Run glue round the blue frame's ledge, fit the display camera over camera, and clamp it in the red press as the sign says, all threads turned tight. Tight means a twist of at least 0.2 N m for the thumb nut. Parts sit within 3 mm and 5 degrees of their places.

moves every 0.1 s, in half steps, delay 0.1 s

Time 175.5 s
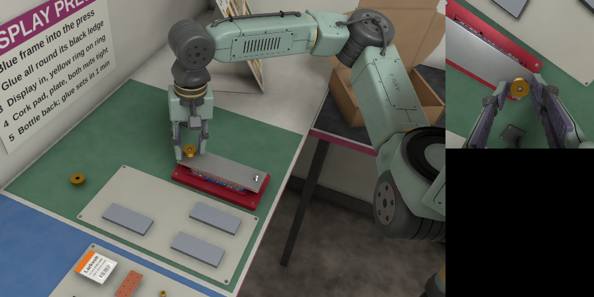C543 R490647408500600499404500473038e576592436

R498500501502382499500
R500500500500382500500e495526505
R500500500500384500500
R500500500500382500500e490524503
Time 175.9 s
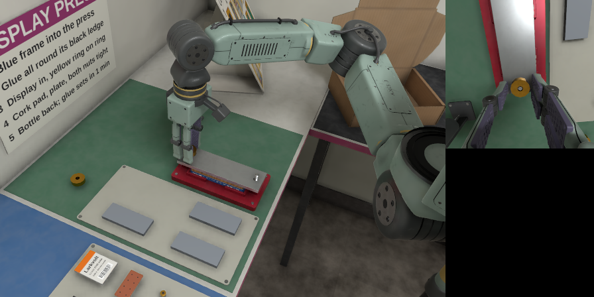C543 R490647409500600500461500408038e574599437

R498502499500384500500e496500499
R498500501500382500500e499490498
R500498500500382500500e500500500
R500500500500382500500e501510502
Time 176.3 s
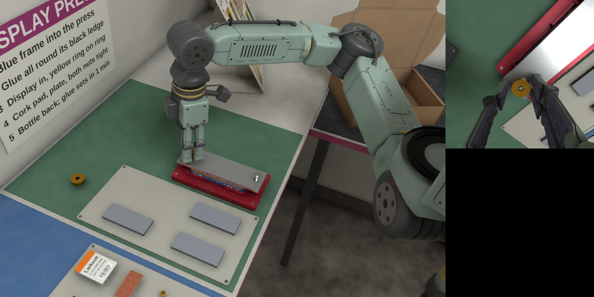C543 R489647409500600500546500411038e574601437

R500500500500382500500e504490499
R499500498500384500500e499490498
R499500498500382500500
R499502498500382500500e496510501
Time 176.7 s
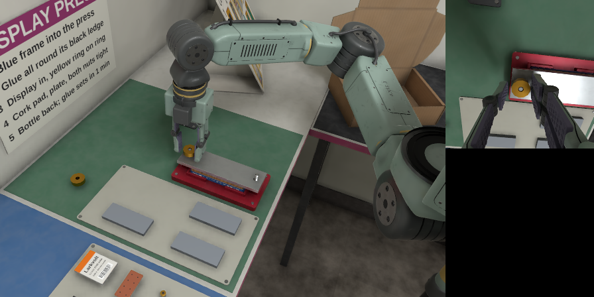C543 R489647408500600500598500479038e574600437

R500500500500380500500e504490499
R500498500501384502500e502498499
R500500500500384500500e499514502
R502502499500384500500e502496499
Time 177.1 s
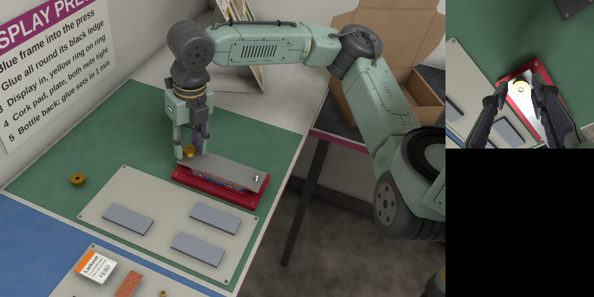C543 R489647408500600500577500563038e574602437

R501500498500384500500e504490499
R502498499500400500500
R500500500500418500500e494516502
R498500501500440500500
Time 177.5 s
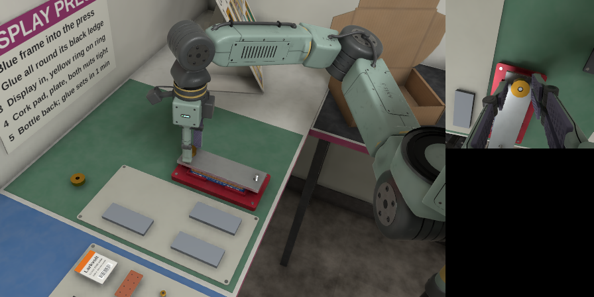C543 R489647408500600500507500600038e573602437

R500500500500462500486
R500500500500480500500
hold
R500500500
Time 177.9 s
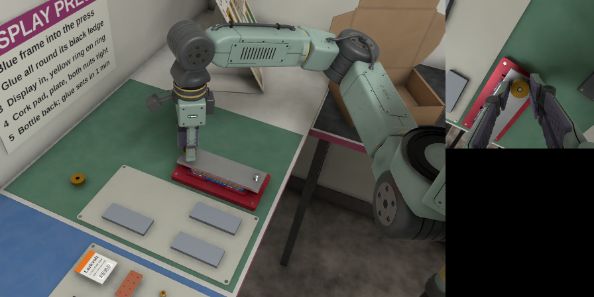C543 R489647408500600500482500598028e573605438

hold
hold
R500500500500550500495e501484498
R500500500500600500500e510472497
R500500500500614500500
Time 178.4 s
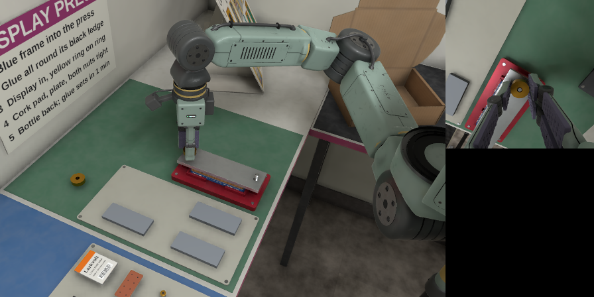C543 R489647408500600500498500600027e573603438

R499500498500616500500e505476496
R498500499500618500500e505468495
R498500499500618500500
R498500499500620500500e504468493
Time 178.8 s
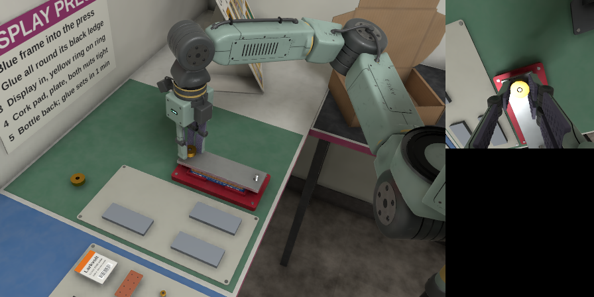C543 R489647408500600500575500567027e575597437

R498500499500618500500
R498500499500620500500e504464491
R496500499500616500500
R496500501500616500500e501468489
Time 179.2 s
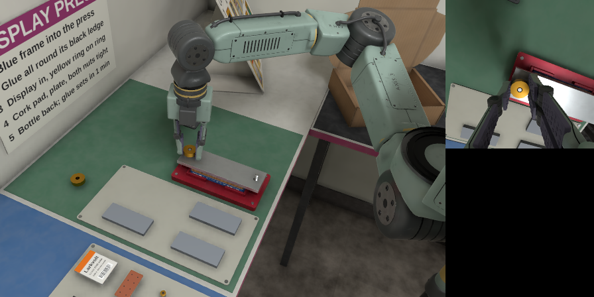C543 R490647409500600500598500482027e576591435

R496500501500616500500e497492497
R496500501501616502500
R496500501501616502500e499506502
R496500501501618502500
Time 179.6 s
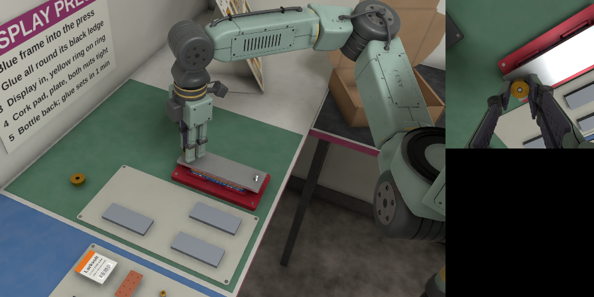C543 R490647408501600500549500413027e576587434

R496500501501618502500
R497500503502618499500e498502501
R497500503502618499500
R497500503502618501500e499508502
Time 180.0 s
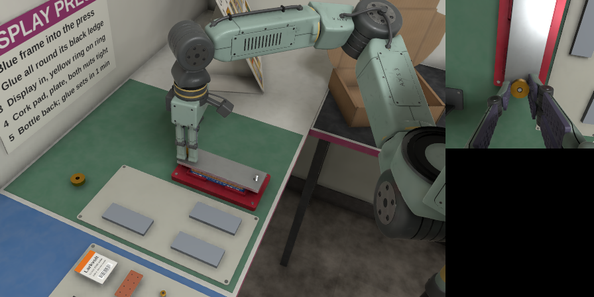C543 R490647408501600500463500407027e576587434

R497500503502618501500
R499500502502618499500e501504502
R499500502502620499500
R499500502502620499500e499490496
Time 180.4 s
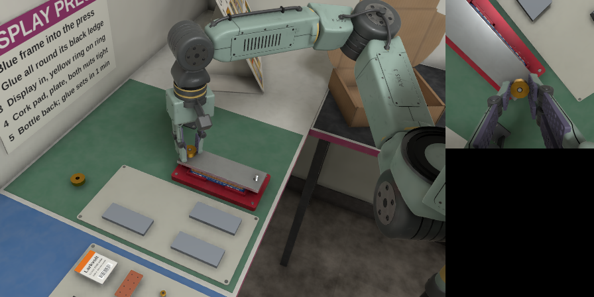C543 R490647408500600499405500470027e576588434

R499500502502614499500e498504501
R499500502502602499500
R501500502500584500500
R501500502500560500500
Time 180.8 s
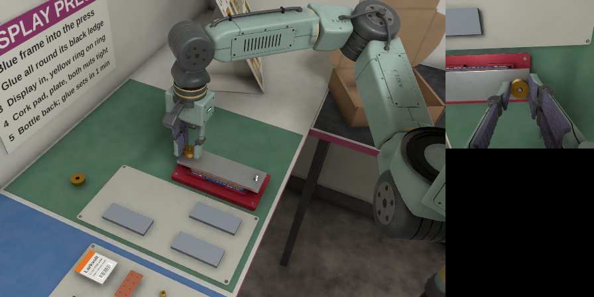C543 R489647408500600499414500552027e576587434

R501500502502538499510
R501500502502520499500
hold
hold
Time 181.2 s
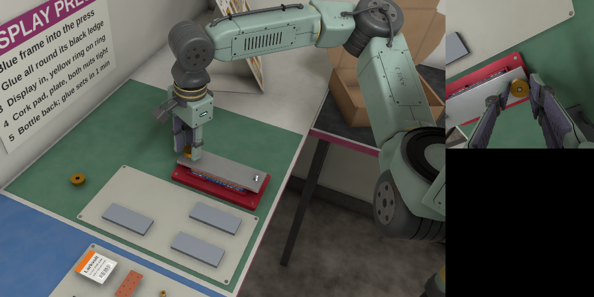C543 R490647408500600500436500577037e577585433

hold
hold
R500500500500450500500
R500500500500402500500e497532511
R500502500499386498500
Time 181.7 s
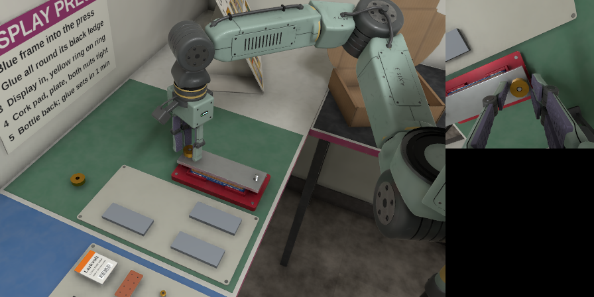C543 R490647408500600500425500566037e576586434

R500502500499380498500e495532510
R500500500500380500500
R501498502500382500500e496530507
R501500502500384500500
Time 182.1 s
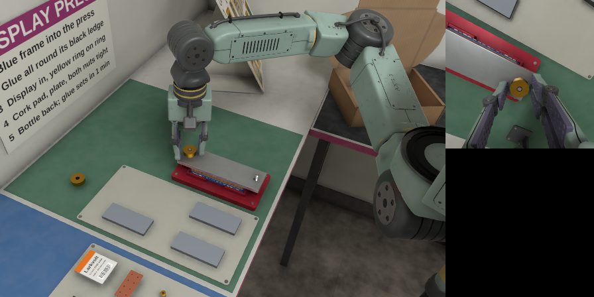C543 R490647408500600500401500484037e575594436

R498502501500384500500e493524504
R498502499500384500500
R498498501500384500500
R500500500500382500500e492520502
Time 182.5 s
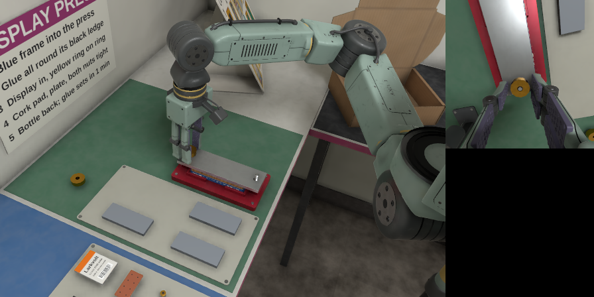C543 R489648409500600500449500414037e574600437

R500500500502384499500e501484498
R500500500500382500500e501486498
R500500500500380500500
R498502501500384500500e501508502
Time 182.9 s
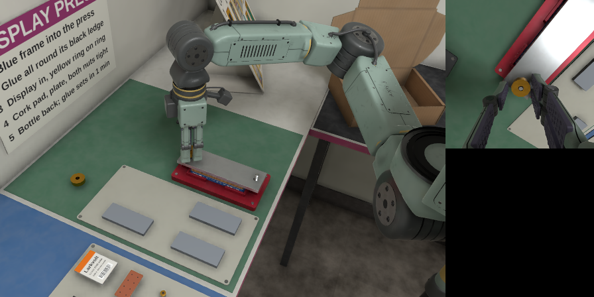C543 R489647409500600500536500407037e574601437

R498500499500382500500e504486499
R499498498500382500500e500498500
R500500500500382500500e499514502
R500502500500384500500e504492499
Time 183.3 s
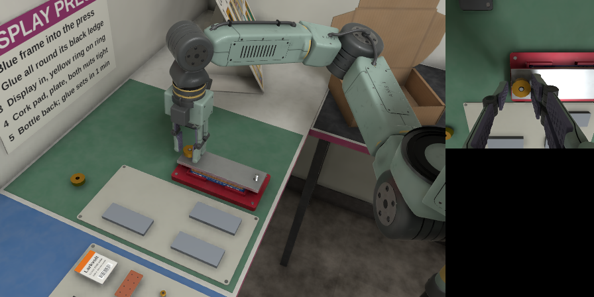C543 R489647408500600500595500469037e573602437

R499500498500382500500e504490499
R501498498500384500500
R500500500500382500500e499514502
R500500500500382500500e504488499
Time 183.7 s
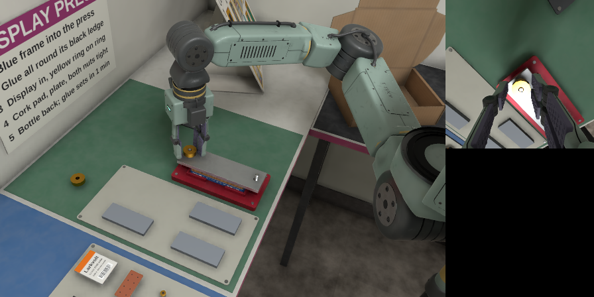C543 R489647408500600500584500554037e573603437

R502500499500386500500e504490499
R502500499500398500500
R500500500500416500500e499516502
R500500500500442500500
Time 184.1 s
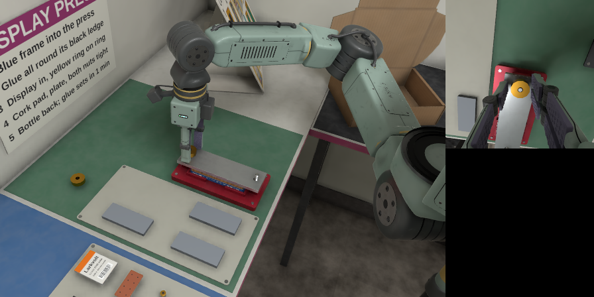C543 R489647408500600500515500599037e573603438

R500500500500460500480
R500500500500480500500
hold
hold
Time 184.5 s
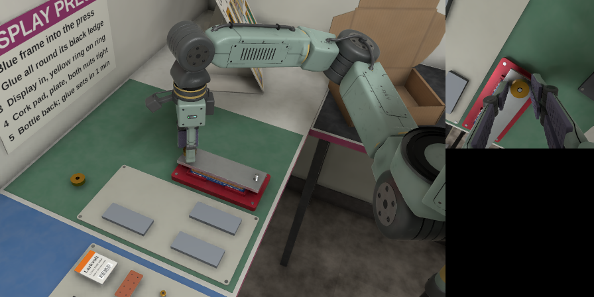C543 R489647408500600500483500599034e573605438

hold
hold
hold
hold
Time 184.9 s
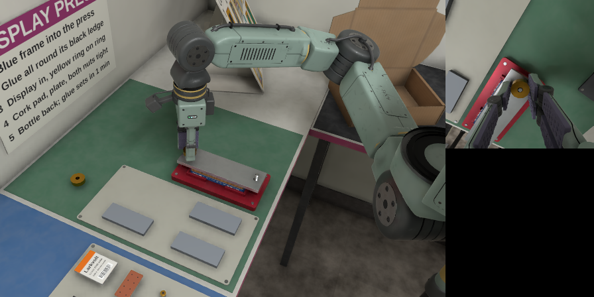C543 R489647408500600500483500599028e573605438

hold
hold
R500500500500548500500e504488499
R498500501500596500500
R498500501500610500500e503478497
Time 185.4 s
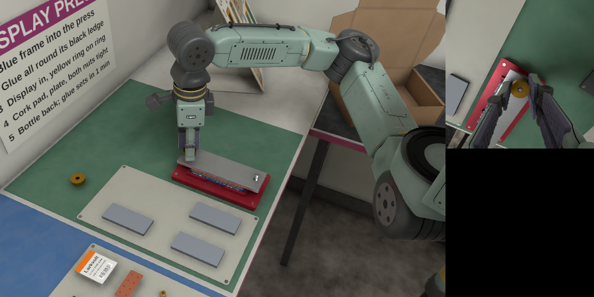C543 R489647408500600500498500600027e573604438

R498500501500612500500e507470496
R498500501500614500500
R498500501500612500500e505472495
R498500501500612500500
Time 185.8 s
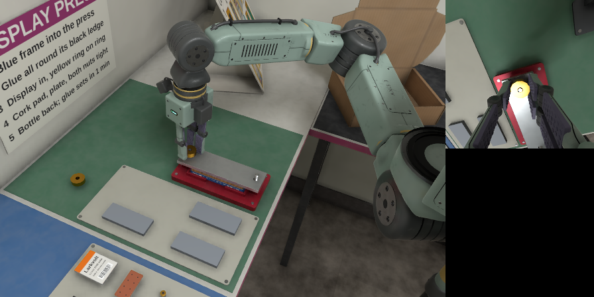C543 R489647408500600500574500568027e574599437

R498500501500614500500e504468493
R498500501500614500500
R498500499500614500500e506466492
R498500499500612500500
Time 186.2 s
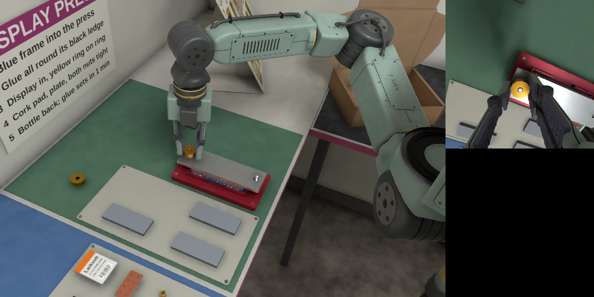C543 R489648409500600500599500488027e576592435

R498500499500614500500
R496500501500616500500e499494498
R496500501500614500500
R496500501500614500500e498502501
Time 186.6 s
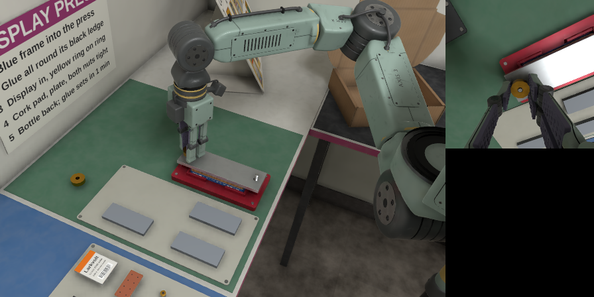C543 R490648409500600500556500417027e576588434

R496502501501612502500
R496502501501612502500e501492498
R496502501501614502500e499508502
R496502501501614502500
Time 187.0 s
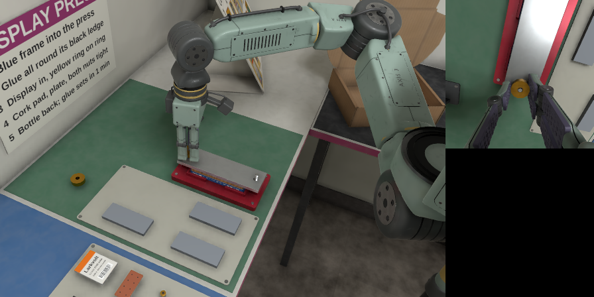C543 R490648408501600500464500407027e576587434

R496502501502610501500e499508502
R496502501502602499500
R497502503500588500500
R497500503502574499500
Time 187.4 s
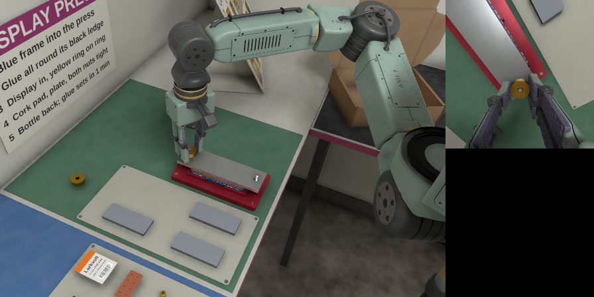C543 R490648408501600499411500453027e576588434

R499500502502560499500e497514505
R499500502502550499500
R499500502500542500500
R499500502500532500500
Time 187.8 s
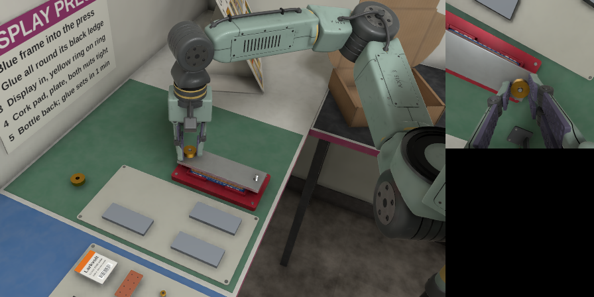C543 R490648408501600499400501499027e576588434

R499500502502524499500
R499500502502514501500
hold
hold
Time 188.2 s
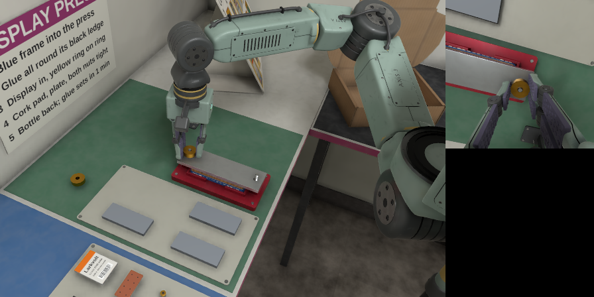C543 R490648408500600500401501516027e576587434

R499500502500502500516
hold
hold
hold
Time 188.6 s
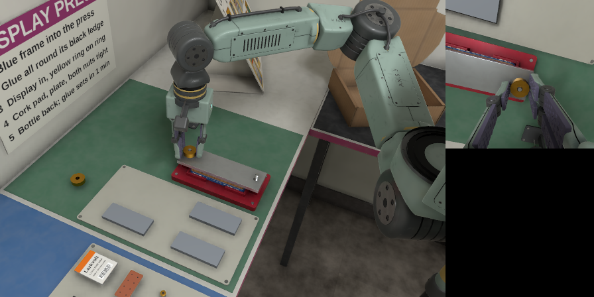C543 R490648408501600500402501517037e576587434

hold
hold
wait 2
R500480500
R495462497500494500500
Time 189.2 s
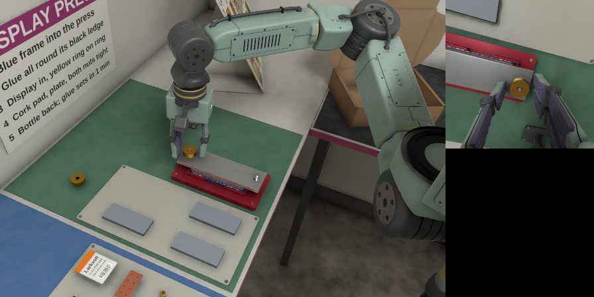C543 R490648408500600500402500517043e576587434

R469456492500464500500
R439458484500432500500
R428474481500410500500e423512491
R428486481500398500500e424518488
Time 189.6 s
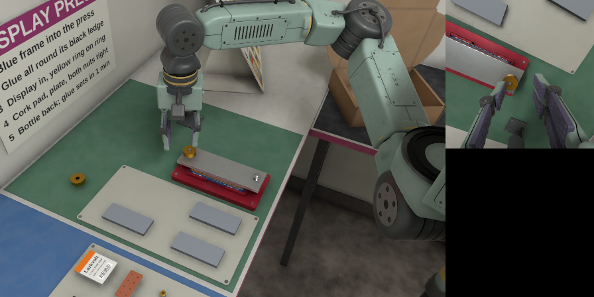C543 R483639407500600500400500491043e569586433

R435496485500394500500e430524489
R437500485501392502500e436526487
R442504485501394502500e442524485
R446504486501394502500e443522483
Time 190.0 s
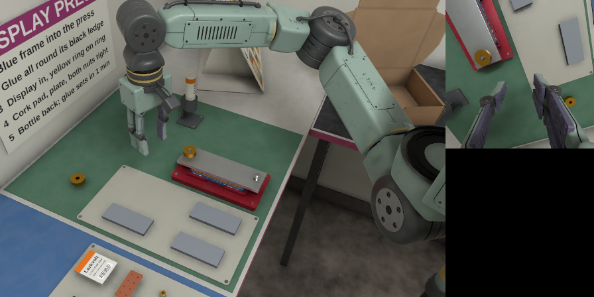C543 R468637403501600499437500423043e553591430

R446506484501394502500e445520480
R446506484501394502500e446518478
R444508487501394502500e447516476
R442510485501394502500e446516472
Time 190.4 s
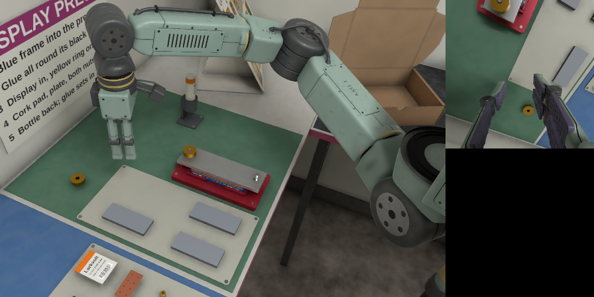C543 R454638399500600499521499402043e537597424

R437514485500392500500e442516465
R437520485501394502500e441514463
R430528482501396502500e444514458
R432532482501412502500
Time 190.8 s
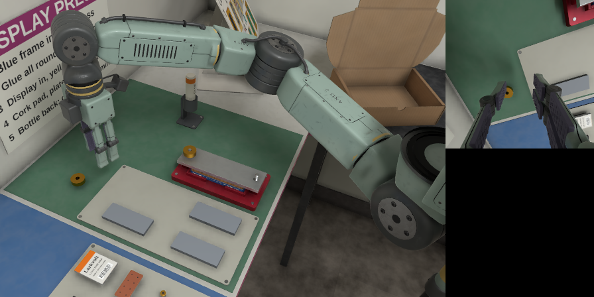C543 R442641396501600499580499440043e528599418

R448536486501442502500
R471534494501478502500
R487518499
R498506499501500502500
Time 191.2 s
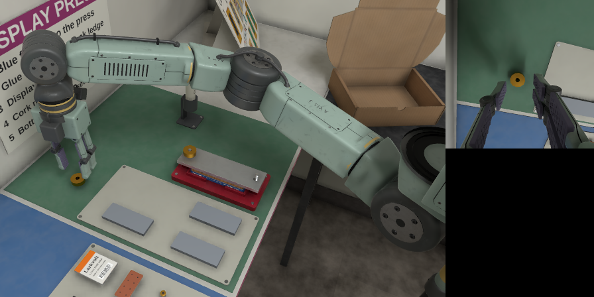C543 R431649394501600500598499480043e518604410

R499500498
hold
R500500500
R500508500500496500500
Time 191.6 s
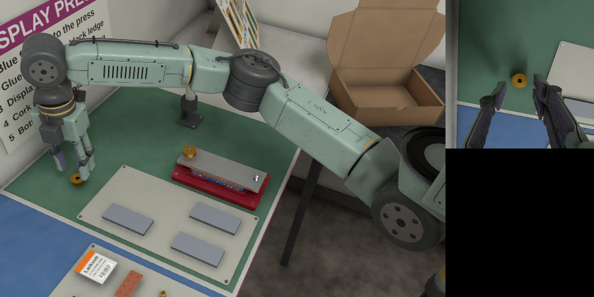C543 R431649393500600500598500481043e518604411

R500518500500490500500
R500528500500490500500
R501532502501492502500
R501528502
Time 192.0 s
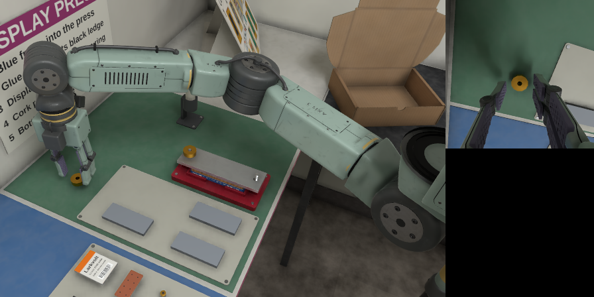C543 R431655393500600500599500487043e519607412

R500522500500498500500
R500512500
hold
hold
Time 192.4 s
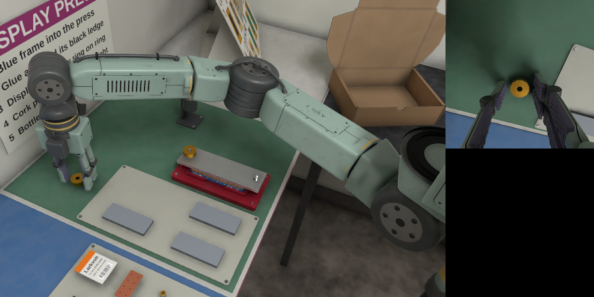C543 R431658393500600500599500488043e519609412

R500500500500500500480
hold
hold
hold
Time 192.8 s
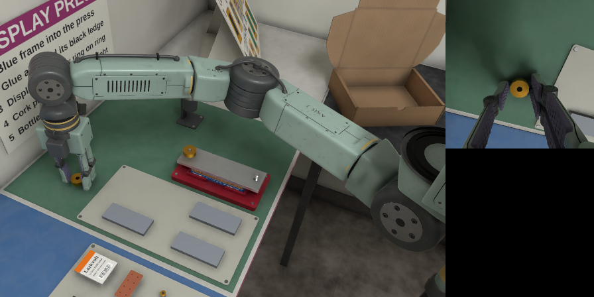C543 R431658394500600500599500488032e519609412

hold
hold
R500500500500500500493
R500500500500500500504
hold
